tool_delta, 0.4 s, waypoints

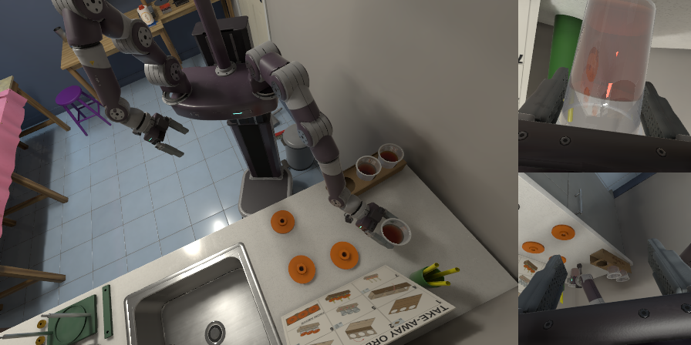R -408 651 540, 53 85 0, 2 -1 100, 94. L 309 907 232, 76 32 -57, 60 0 80, 80. Base. Camera 998, -16 85 50, 98 18 0

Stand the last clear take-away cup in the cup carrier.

R500501500 L461520445494500499497 B500500500
